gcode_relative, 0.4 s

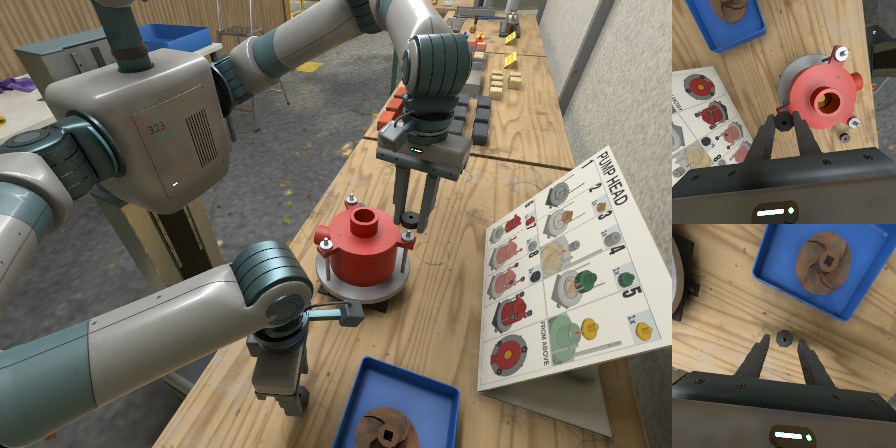R 586 -285 52, 0 0 -100, 38 -92 0, 52. L 653 8 193, 0 1 -100, -100 8 0, 33. Base. Camera 753 -444 586, -36 65 -67, 88 47 -2

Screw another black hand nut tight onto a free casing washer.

T1 G91 G1 X-0.9 Y-0.1 Z-22.2
T2 G91 G1 X0.4 Y0.0 Z-9.7 A0.0 B0.0 C0.0 S22.7
